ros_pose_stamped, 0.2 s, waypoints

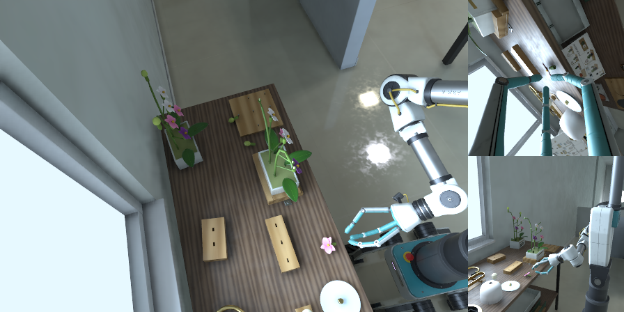R 441 -114 72, 81 3 -58, -29 89 -36, 23, tips 0 -18 200, 16 9 200, -16 9 200. Base. Camera 749 54 1079, 0 -48 -88, -97 20 -10
pose: {position: {x: 0.4407, y: -0.1143, z: 0.0720}, orientation: {x: -0.216, y: 0.863, z: -0.096, w: 0.446}}
gripper: {position: 0.0233}
thumb: {thumb_x: 0.0000, thumb_y: -0.0180, thumb_z: 0.1995}
index: {index_x: 0.0156, index_y: 0.0090, index_z: 0.1996}
middle: {middle_x: -0.0158, middle_y: 0.0090, middle_z: 0.1996}
base: {forward: 0.0000, left: 0.0000, turn_left: 0.000}

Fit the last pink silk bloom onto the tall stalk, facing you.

pose: {position: {x: 0.4562, y: -0.1151, z: 0.0676}, orientation: {x: -0.222, y: 0.910, z: -0.062, w: 0.345}}
gripper: {position: 0.0391}
thumb: {thumb_x: 0.0000, thumb_y: -0.0286, thumb_z: 0.1996}
index: {index_x: 0.0247, index_y: 0.0141, index_z: 0.1996}
middle: {middle_x: -0.0244, middle_y: 0.0141, middle_z: 0.1996}
base: {forward: 0.0000, left: 0.0001, turn_left: 0.000}
